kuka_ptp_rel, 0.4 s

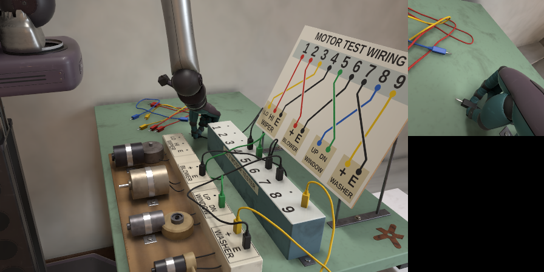R joints 1 65 -10 110 -63 -42 30, 470 37 14, -10 12 -99, 82 58 -1, 0, tips 15 34 124, 16 55 125, 7 44 64, -10 41 57, -21 41 52. Torso joints 799. Base. Camera 148 -930 489, 30 85 -43, 94 -33 0

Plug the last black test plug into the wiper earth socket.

PTP_REL {A1 1.98, A2 3.11, A3 -1.35, A4 -10.68, A5 -26.38, A6 -6.29, A7 17.89}
GRIP(0.0)
SET_thumb({thumb_x -0.4, thumb_y 0.3, thumb_z -0.1})
SET_index({index_x -0.3, index_y 1.2, index_z 1.0})
SET_middle({middle_x 0.1, middle_y 1.1, middle_z -1.7})
SET_ring({ring_x -1.0, ring_y 1.1, ring_z -1.5})
